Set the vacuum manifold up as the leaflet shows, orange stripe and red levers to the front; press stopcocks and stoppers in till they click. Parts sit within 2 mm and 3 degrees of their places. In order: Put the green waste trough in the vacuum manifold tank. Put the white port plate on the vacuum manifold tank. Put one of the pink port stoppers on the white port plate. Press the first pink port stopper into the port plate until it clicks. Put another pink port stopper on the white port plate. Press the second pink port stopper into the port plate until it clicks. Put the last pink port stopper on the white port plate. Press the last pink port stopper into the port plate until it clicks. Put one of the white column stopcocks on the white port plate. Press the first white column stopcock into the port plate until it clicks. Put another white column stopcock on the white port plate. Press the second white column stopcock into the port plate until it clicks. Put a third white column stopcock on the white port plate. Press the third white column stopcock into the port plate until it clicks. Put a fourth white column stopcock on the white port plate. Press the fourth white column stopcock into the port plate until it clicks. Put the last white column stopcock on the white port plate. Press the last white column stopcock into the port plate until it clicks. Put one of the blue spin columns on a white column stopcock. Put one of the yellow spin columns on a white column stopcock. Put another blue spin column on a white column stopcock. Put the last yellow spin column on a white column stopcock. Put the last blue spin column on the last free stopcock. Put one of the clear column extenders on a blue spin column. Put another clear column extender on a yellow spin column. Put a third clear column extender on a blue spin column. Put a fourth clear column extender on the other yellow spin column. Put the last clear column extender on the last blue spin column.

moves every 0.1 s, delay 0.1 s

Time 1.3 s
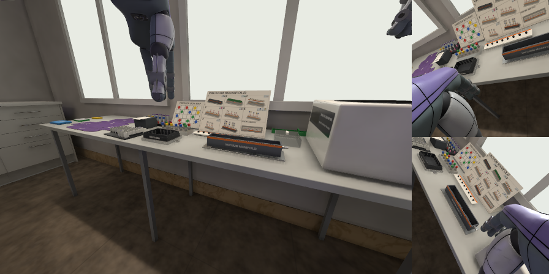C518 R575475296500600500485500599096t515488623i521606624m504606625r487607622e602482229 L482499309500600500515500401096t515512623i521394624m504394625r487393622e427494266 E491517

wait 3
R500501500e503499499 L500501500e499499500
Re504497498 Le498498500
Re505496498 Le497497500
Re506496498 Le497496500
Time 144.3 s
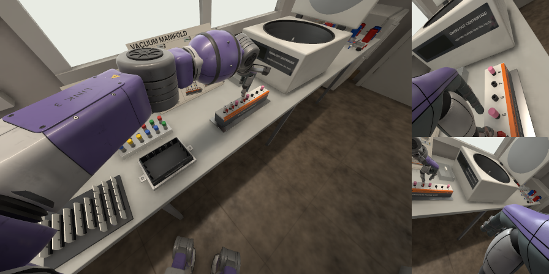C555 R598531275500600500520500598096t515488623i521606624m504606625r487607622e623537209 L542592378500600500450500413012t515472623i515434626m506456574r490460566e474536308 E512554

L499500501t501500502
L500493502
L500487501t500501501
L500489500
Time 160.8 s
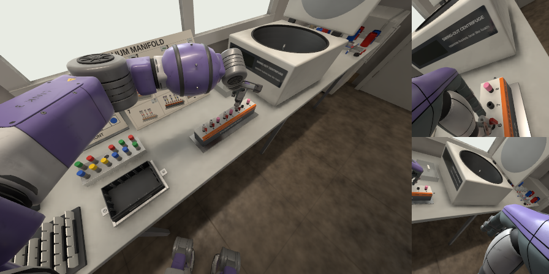C555 R598531275500600500520500598096t515488623i521606624m504606625r487607622e623537209 L532595360500600500451500413003t515467625i516442626m506456572r490460564e450539310 E512554

hold
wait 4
Lt500499500i500502500
Lt500501500i500501500
Li500499500
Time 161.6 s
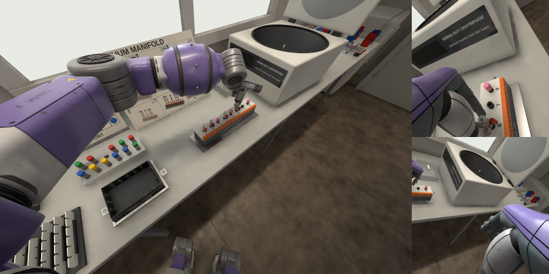C555 R598531275500600500520500598096t515488623i521606624m504606625r487607622e623537209 L532595360500600500451500413004t515467625i516442626m506456571r490460563e450539310 E512554

Lt500502500i500498500
Lt500502500i500497500
Lt500503500i500497500
Lt500505500i499493499m500500501r500500501
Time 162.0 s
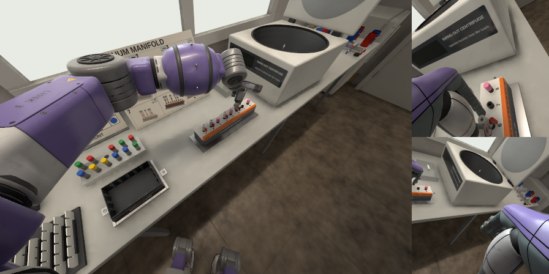C555 R598531275500600500520500598096t515488623i521606624m504606625r487607622e623537209 L532595360500600500451500413007t515470625i516439626m506456571r490460563e450539310 E512554

Lt500503500m500500502r500500502
hold
Lm500500502
L501495501r500500501
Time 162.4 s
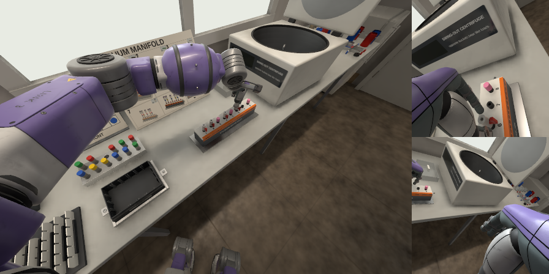C555 R598531275500600500520500598096t515488623i521606624m504606625r487607622e623537209 L532595360500600500451500413013t515473625i515434625m506456573r490460565e450539310 E512554

L501487501m500500501
L503485505m500500501
L506491511
L507497512
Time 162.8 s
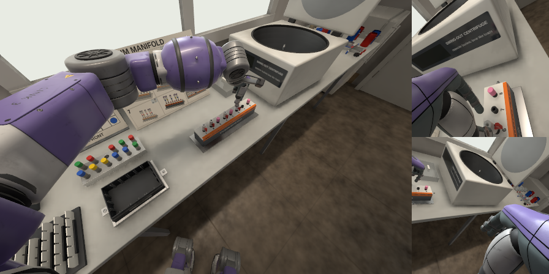C555 R598531275500600500520500598096t515488623i521606624m504606625r487607622e623537209 L533590362500600500451500413013t515473625i515433625m506456574r490460566e452537311 E512554

L504500507
L501500502
hold
hold
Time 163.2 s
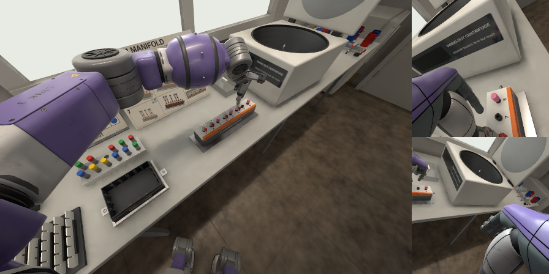C555 R598531275500600500520500598096t515488623i521606624m504606625r487607622e623537209 L535590364500600500451500413013t515473625i515433625m506456574r490460566e454537311 E512554

hold
L496501494
L493501489
L493504490
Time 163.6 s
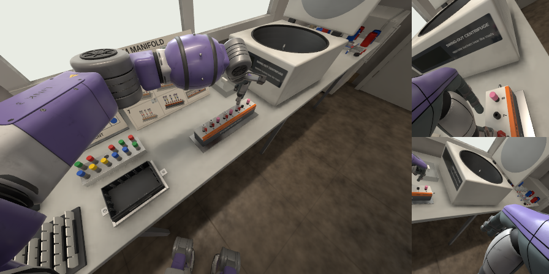C555 R598531275500600500520500598096t515488623i521606624m504606625r487607622e623537209 L533591361500600500451500413013t515473625i515433625m506456574r490460566e451538311 E512554

L497508494
L499512497
L500512499e501501500
L500508500i500501500
